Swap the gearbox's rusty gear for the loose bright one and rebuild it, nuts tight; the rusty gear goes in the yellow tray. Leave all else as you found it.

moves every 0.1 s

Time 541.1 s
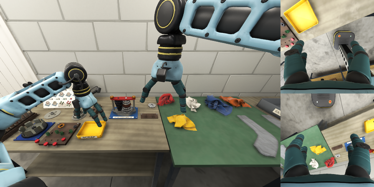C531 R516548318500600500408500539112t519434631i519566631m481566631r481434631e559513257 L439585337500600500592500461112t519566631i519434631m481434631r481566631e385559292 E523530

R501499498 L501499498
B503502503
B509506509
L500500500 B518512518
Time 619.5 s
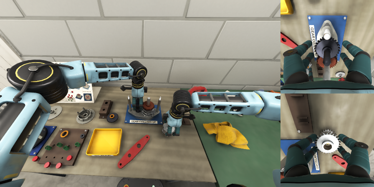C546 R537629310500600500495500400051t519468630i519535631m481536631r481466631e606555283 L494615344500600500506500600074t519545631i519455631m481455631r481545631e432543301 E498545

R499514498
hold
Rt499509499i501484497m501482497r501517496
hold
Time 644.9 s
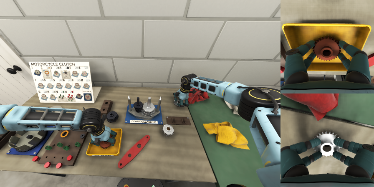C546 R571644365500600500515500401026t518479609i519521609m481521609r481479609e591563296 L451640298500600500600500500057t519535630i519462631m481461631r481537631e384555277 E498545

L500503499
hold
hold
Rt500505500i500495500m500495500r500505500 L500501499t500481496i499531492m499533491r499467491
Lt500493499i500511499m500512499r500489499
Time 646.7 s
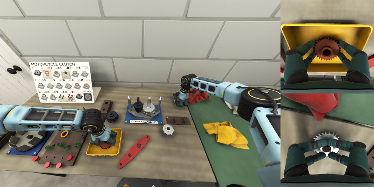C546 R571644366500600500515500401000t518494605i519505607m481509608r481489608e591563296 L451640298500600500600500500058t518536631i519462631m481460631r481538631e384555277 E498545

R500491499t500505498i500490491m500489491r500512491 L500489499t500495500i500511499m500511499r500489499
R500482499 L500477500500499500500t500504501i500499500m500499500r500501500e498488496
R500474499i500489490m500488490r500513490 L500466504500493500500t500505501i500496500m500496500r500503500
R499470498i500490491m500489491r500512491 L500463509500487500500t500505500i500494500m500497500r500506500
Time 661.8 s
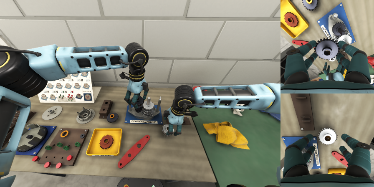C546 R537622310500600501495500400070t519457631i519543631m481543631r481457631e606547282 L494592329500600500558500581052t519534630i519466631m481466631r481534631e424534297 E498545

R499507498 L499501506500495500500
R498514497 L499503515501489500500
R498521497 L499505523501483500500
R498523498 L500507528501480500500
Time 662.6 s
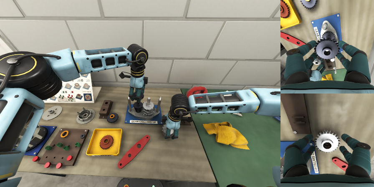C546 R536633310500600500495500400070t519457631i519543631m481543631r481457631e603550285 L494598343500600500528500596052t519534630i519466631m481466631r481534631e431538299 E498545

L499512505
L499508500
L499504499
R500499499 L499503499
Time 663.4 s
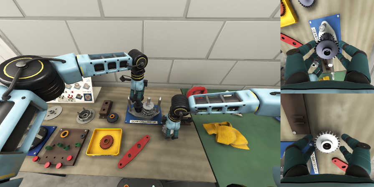C546 R537634310500600500495500400070t519457631i519543631m481543631r481457631e603550285 L494602344500600500525500597052t519534630i519466631m481466631r481534631e432540300 E498545

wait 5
L499498498
hold
hold
hold
L499507498500497500500
L499516499500494500500
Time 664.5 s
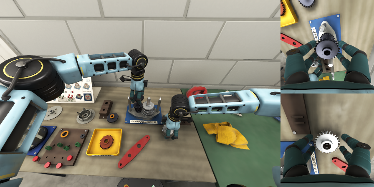C546 R537634310500600500495500400070t519457631i519543631m481543631r481457631e603550285 L494603344500600500525500597052t519534630i519466631m481466631r481534631e431540300 E498545

L499523499500492500500
L499524499500492500500
L499518499500492499500
L498512498501491500500
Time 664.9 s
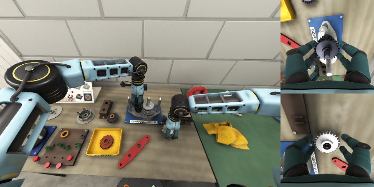C546 R537634310500600500495500400070t519457631i519543631m481543631r481457631e603550285 L494611344500600500516500599052t519534630i519466631m481466631r481534631e432544301 E498545

L499506499501491500500
L499504498501491500500
L499504499500491500500
L499504499500491500500
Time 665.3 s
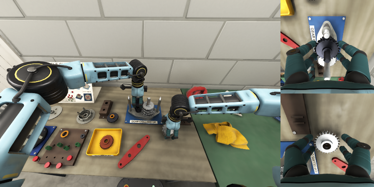C546 R537634310500600500495500400070t519457631i519543631m481543631r481457631e603550285 L494613344500600500505500600052t519534630i519466631m481466631r481534631e432544301 E498545

L499504499500492500500
L499504498500492499500
hold
hold
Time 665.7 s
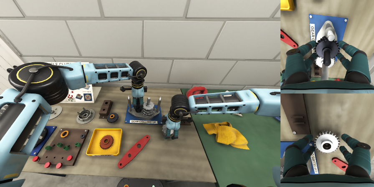C546 R537634310500600500495500400070t519457631i519543631m481543631r481457631e603550285 L494615344500600500496500600052t519534630i519466631m481466631r481534631e432545301 E498545

L499499499500499500500
hold
hold
hold
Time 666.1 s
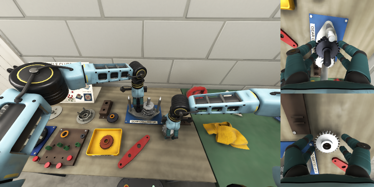C546 R537634310500600500495500400070t519457631i519543631m481543631r481457631e603550285 L494615344500600500495500600052t519534630i519466631m481466631r481534631e432545301 E498545

Rt500505500i500495500m500495500r500504500 Lt500495500i500509499m500508499r500491499
R499499499 L499498498t500501500i500501500m500501500r500501500
Rt500505500m500495500r500504500 L499497498t500502500i500498500m500498500r500502500
Rt500505500i500495500m500495500r500504500 L499495499t500504500i500496500m500496500r500504500
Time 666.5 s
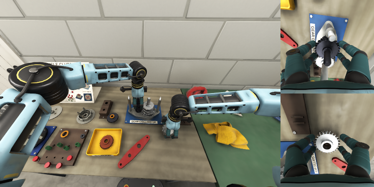C546 R537634310500600500495500400060t519462631i519539631m481538631r481460631e603550285 L494615344500600500495500600056t519536631i519464631m481464631r481536631e432545301 E498545

Rt500505500i500495500m500495500r500504500 L499488499t500510500i500490500m500489500r500510500
Rt500505500i500495500m500495500r500505500 L499479499t500513500i500487500m500487500r500513500
Rt500499500i500499500m500499500r500505500 L499467499t500509500i500491500m500491500r500509500
Rr500505500 L497457498t500503500i500496500m500496500
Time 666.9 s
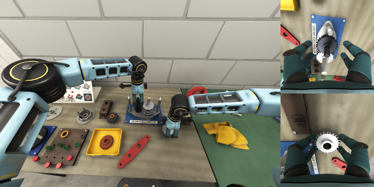C546 R537634310500600500495500400056t519464631i519536631m481536631r481464632e603550285 L494607344500600500495500600079t519548631i519453631m481453631r481547631e431543301 E498545

Rt500504499i500495499m500495499r500504499 L489455495r500501500
Rt500509498i500488498m500488498r500511498 L477459493500501500500
Rt500513498i500481497m500482497r500517497 L461472489500502500500
R499498499m500482497r500517497 L448486486500503500500
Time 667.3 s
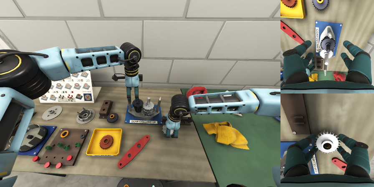C546 R536634310500600500495500400052t519466630i519534631m481534631r481466631e603550285 L486595342500600501497499600078t519547631i519453631m481452631r481547631e425536298 E498545

R499492499 L439499484499503500500e447496481
R498484499 L438508483499503500500
R497474500500499500500 L444523484499503501500
R495465502500497500500 L453536486499503501500
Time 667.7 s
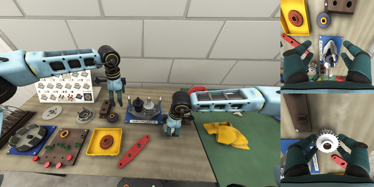C546 R536628310500600500495500400052t519466631i519534631m481534631r481466631e604549284 L467598337500600501500499600078t519547631i519453631m481452631r481547631e407535292 E498545

R489456506500491500500 L462549489499503501500
R483449510500485500500 L469555491500503500500
R477445514500481499500e481476511 L473557492500503500500
R473444516500479499500e477475513 L476554493500503500500
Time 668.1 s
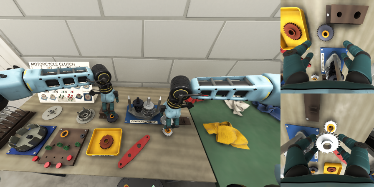C546 R531611314500600500512500401052t519466631i519534631m481534631r481466631e602543285 L456616335500600500504500600078t519547631i519453631m481452631r481547631e398543289 E498545

R468448519500478500500e470476516 L481544494
R464454522500478500500 L488532495
R460462525500478500500 L494518497
R458470526500480500500 L498509498
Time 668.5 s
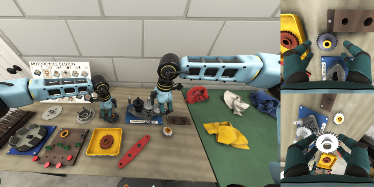C546 R519596322501600500537499407052t519466631i519534631m481534631r481466631e591536291 L453627334500600500505500600078t519547631i519453631m481452631r481547631e396548288 E498545

R463478522500483501500 L499503499
R472485516501488501500
R484492509501493501500
R493496503
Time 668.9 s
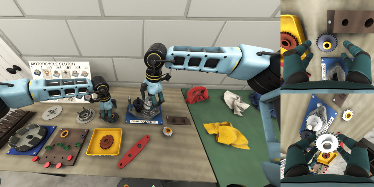C546 R510592327500600500549499413052t519466631i519534631m481534631r481466631e581534296 L452627334500600500505500600078t519547631i519453631m481452631r481547631e396548288 E498545

hold
hold
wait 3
R501499499
R502499499 L502499499
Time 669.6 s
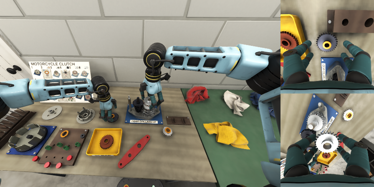C546 R510592327500600500549500413052t519466631i519534631m481534631r481466631e580534297 L452627334500600500505500600078t519547631i519453631m481452631r481547631e396548288 E498545

hold
hold
hold
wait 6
R501501506500505500500 L500507498500501500500
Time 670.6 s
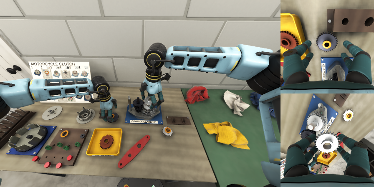C546 R510592327500600500549500413052t519466631i519534631m481534631r481466631e580534296 L453627334500600500505500600078t519547631i519453631m481452631r481547631e396548288 E498545

R501503515500511500500 L500515498
R501506523500517500500 L501522498
R501507528500520500500 L501524498
R501508529501521500500 L500523498
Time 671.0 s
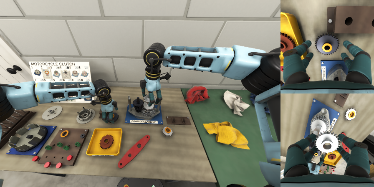C546 R510594334500600499535500406052t519466631i519534631m481534631r481466631e578535298 L453633334500600500506500600078t519547631i519453631m481452631r481547631e397551289 E498545

R502510527501520500500 L500520498
R501513520501515500500 L500512498
R501514512501510500500
R501512505 L501501499
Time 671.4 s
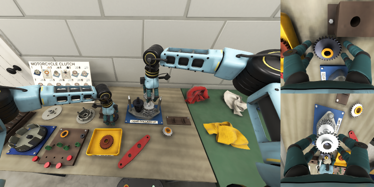C546 R511598342500600500516500401052t519466631i519534631m481534631r481466631e575538300 L453639333500600500506500600078t519547631i519453631m481452631r481547631e397553289 E498545

R501508501
R500504499
R500503499
R500504499
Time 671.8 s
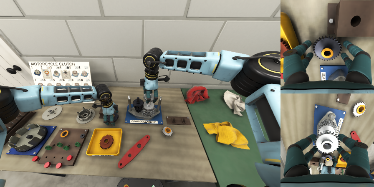C546 R511601343500600500515500401052t519466631i519534631m481534631r481466631e574539300 L453639333500600500506500600078t519547631i519453631m481452631r481547631e397553290 E498545

R500504499
R501503499
R501501498
hold
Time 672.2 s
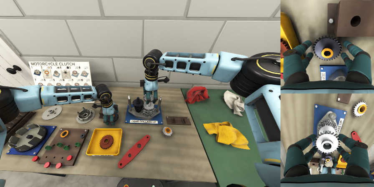C546 R511602343500600500515500401052t519466631i519534631m481534631r481466631e575539300 L453639333500600500506500600078t519547631i519453631m481452631r481547631e397553290 E498545

hold
hold
R500507499500503500500
R501516499500506500500
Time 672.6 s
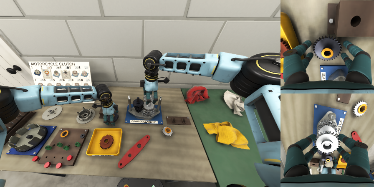C546 R511604343500600500513500401052t519466631i519534631m481534631r481466631e575539300 L453639334500600500506500600078t519547631i519453631m481452631r481547631e397553290 E498545

R501523499500508500500
R501524499500508500500
R501518499500508500500
R501512498500508500500e497503502
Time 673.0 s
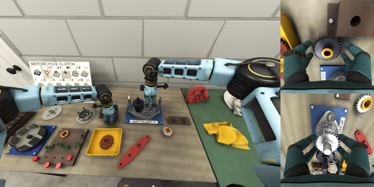C546 R511611343500600500504500400052t519466631i519534631m481534631r481466631e574543301 L453639333500600500506500600078t519547631i519453631m481452631r481547631e397553290 E498545

R501507498500509500500e498501501
R501504498500509500500e497499501
R500504499500509500500
R500504499500509500500
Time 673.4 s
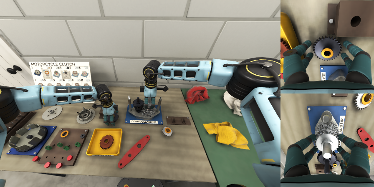C546 R511614343500600500493500400052t519466631i519534631m481534631r481466631e574543301 L453639333500600500506500600078t519547631i519453631m481452631r481547631e397554290 E498545

R501504499500508500500
R501503499501508500500
R501502499
hold
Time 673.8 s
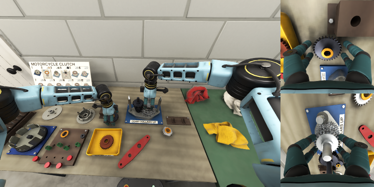C546 R511615343500600500485500401052t519466631i519534631m481534631r481466631e574543302 L453639334500600500506500600078t519547631i519453631m481452631r481547631e397554290 E498545

R500500499500501500500
hold
hold
hold
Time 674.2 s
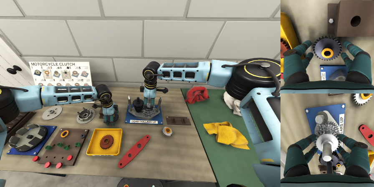C546 R511615343500600500485500401052t519466631i519534631m481534631r481466631e573543302 L453639334500600500506500600078t519547631i519453631m481452631r481547631e397554290 E498545

Rt500505500i500491499m500491499r500508499 Lt500494500i500505500m500504500r500495500
R501499499t500500501i500501500m500501500r500501500
R501498499t500498500i500502500m500502500r500498500 Lt500494500i500505500m500504500
R501496499t500496500i500504500m500504500r500496500 Lt500495500i500505500m500505500r500495500
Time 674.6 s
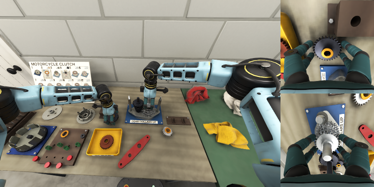C546 R511615343501600500485500401056t519464631i519536631m481536631r481464631e574543302 L453639334500600500506500600068t519541631i519457631m481456631r481543631e397554290 E498545

R501489498t500494499i500505500m500505500r500494500 Lt500499500i500505500r500495500
R500479498t500495500i500506500m500506500r500494500 Li500505500m500505500r500495500
R500467498i500503500m500503500r500497500 Li500499500m500505500r500495500
R501457497t500499500 Lt500499500i500501500m500501500r500499500
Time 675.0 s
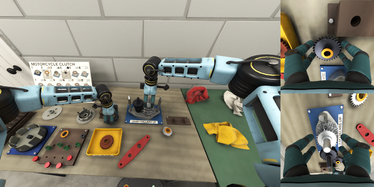C546 R511607343500600500485500401066t519459631i519541631m481541631r481459631e574541301 L453639334500600500506500600067t519541631i519459631m481460631r481540631e397554290 E498545

R507454491 Lt500494500i500507500m500506500r500493500
R515459482500499500500 Lt500490500i500515499m500513499r500486499
R525472469500498500500 Lt500488499i500519498m500519498r500481498
R534486459 L501498499
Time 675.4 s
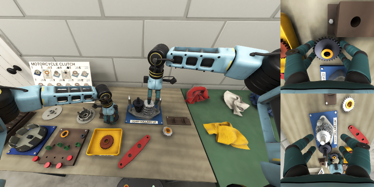C546 R516595336500600501486501401066t519459631i519541631m481541631r481459631e580535297 L453639334500600500506500600059t519537631i519462631m481461631r481539631e398554290 E498545

R540498452499497500500 L501492499r500481497
R541507451499497500500 L501484499
R537522455499496500500e541509475 L501475499
R531536461499497500500 L502469499500501500500m500519497e499484497
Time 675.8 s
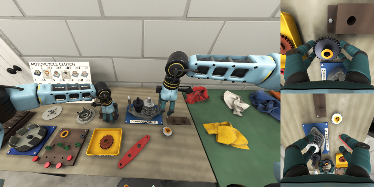C546 R528598321500600501489501401066t519459631i519541631m481541631r481459631e595535288 L453634334500600500506500600059t519537631i519462631m481461631r481539631e396552289 E498545

R524549468499497500500 L504462498500503501500
R520555474499497500500 L507456498500505500500
R517557478499497499500 L512449498500509500500m500517498r500482498
R515554480499497499500 L517444498500512500500
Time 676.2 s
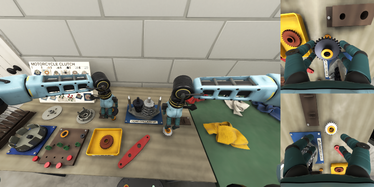C546 R535616313500600500493500400066t519459631i519541631m481541631r481459631e603542284 L456619333500600500513500599059t519537631i519462631m481461631r481539631e396546288 E498545

R511545484 L520440497500515500500
R507533489 L523440496500516500500
R504519494500499500500 L529444495500517500500
R501509497 L536451494500518500500
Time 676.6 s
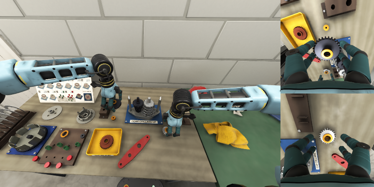C546 R537627310500600500495500400066t519459631i519541631m481541631r481459631e605548284 L464600332500600501531499595059t519537631i519462631m481461631r481539631e400539288 E498545

L547464493500518500500e534483514
L556477492500518500500m500518498r500481497e542487518
L560487492500517500500e547492519
L559493492500516500500e547496517
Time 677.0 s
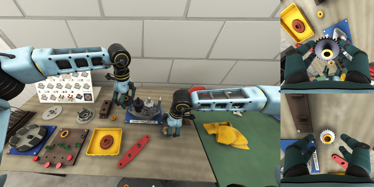C546 R537628310500600500495500400066t519459631i519541631m481541631r481459631e605548284 L482593330499600500550500587059t519537631i519462631m481461631r481539631e412534293 E498545

L549495492500513500500r500482498
R500499499 L536496494500509499500
L520497496500505499500
hold
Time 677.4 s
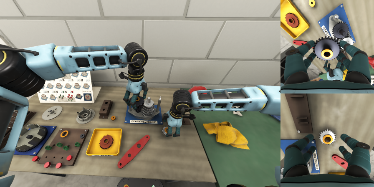C546 R537628310500600500495500400066t519459631i519541631m481541631r481459631e604548284 L493592328499600500558501581059t519537631i519462631m481461631r481539631e423533297 E498545

L501499498
hold
hold
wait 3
R498499499 L498499499
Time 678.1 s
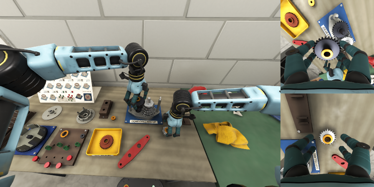C546 R537628310500600500495500400066t519459631i519541631m481541631r481459631e605548284 L494592328500600500558500581059t519537631i519462631m481461631r481539631e424533297 E498545

hold
hold
hold
L499498499
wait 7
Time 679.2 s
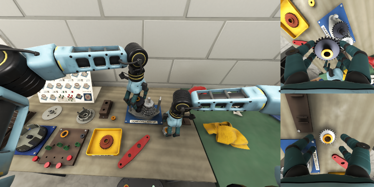C546 R537628310500600500495500400066t519459631i519541631m481541631r481459631e604548284 L493592328500600500558500581059t519537631i519462631m481461631r481539631e424533297 E498545

R498507498e498499503 L499500506500495500500
R498514498 L499502515501489500500
R497521498 L499505523501483500500
R498524498 L500507528501480500500
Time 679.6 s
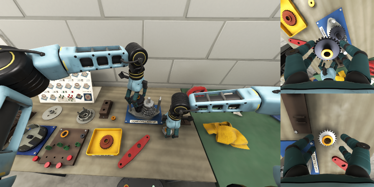C546 R537633310501600500495500400066t519459631i519541631m481541631r481459631e603549285 L493593334500600500548500588059t519537631i519462631m481461631r481539631e425534297 E498545

R499523498 L500509530500479500500
R499519498 L500510529500480500500
R499512499 L499512522501485500500
R499506498 L499514513501490500500
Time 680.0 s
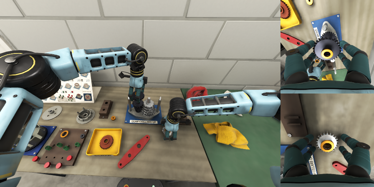C546 R536639309500600500495500400066t519459631i519541631m481541631r481459631e602552287 L494597343499600500528501596059t519537631i519462631m481461631r481539631e431537299 E498545

L499511505
L499508500
L499504498i501516498m501518498r501481497
L499503498
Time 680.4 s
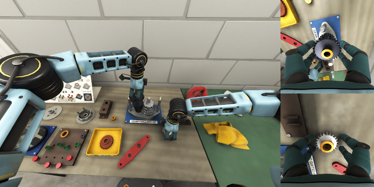C546 R536639309500600500495500400066t519459631i519541631m481541631r481459631e602552287 L494601344499600500525500597059t519537631i519462631m481461631r481539631e431539300 E498545

L499503499
L499504499i501516498m501518498r501482498
hold
hold
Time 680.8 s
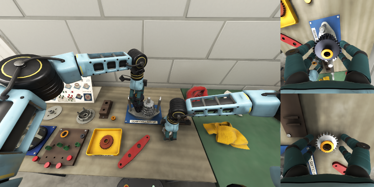C546 R536639309500600500495500400066t519459631i519541631m481541631r481459631e602552287 L494602344499600500525500597059t519537631i519462631m481461631r481539631e431540300 E498545

hold
Li501516498m501518498r501481497
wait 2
L499506498500495499500i501516498m501518498r501482498
L500512498500491499500
L500514498500489500500
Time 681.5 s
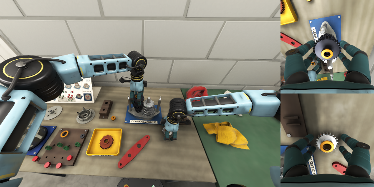C546 R536639309500600500495500400066t519459631i519541631m481541631r481459631e602552287 L494605344500600500519500598059t519537631i519462631m481461631r481539631e431540300 E498545

L500511498500489500500i501516498m501518497r501482497
L499508498500490500500
L499505498500490500500
L499504499501491500500
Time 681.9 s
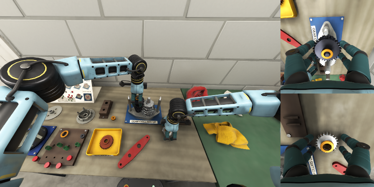C546 R536639309500600500495500400066t519459631i519541631m481541631r481459631e602552287 L494608344500600500508500600059t519537631i519462631m481461631r481539631e431542300 E498545

L499504499501491500500
L499504499500491500500i501516498m501518498r501482498
L499504498500491500500
hold
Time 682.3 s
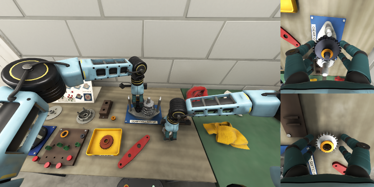C546 R536639309500600500495500400066t519459631i519541631m481541631r481459631e602552287 L494610344500600500497500600059t519537631i519462631m481461631r481539631e432542301 E498545

Li501516498m501518498r501482497
Li501516498m501518498r501481497
Li501516498m501518498r501481497
Li501516498m501518498r501482498
Li501516498m501518498r501482498
Rt500506500i500495500m500495500r500505500 L499499499t500496499i501508499m501509499r501491499
Lt500499500i500499500m500499500r500499500
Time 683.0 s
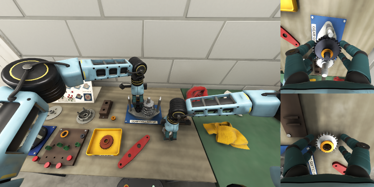C546 R536639309500600500495500400062t519462631i519539631m481539631r481461631e602552287 L494610344500600500496500600060t519538631i519462631m481460631r481539631e432542301 E498545

Ri500495500m500495500r500505500 L499498499t500502500i500498500m500498500r500502500
Rt500505500i500495500m500495500r500505500 L499497498t500504500i500496500m500496500r500504500
Rt500505500i500495500m500495500r500505500 L499492498t500507500i500494500m500495500r500506500
Rt500505500i500495500m500495500r500505500 L499484498t500507500m500495500
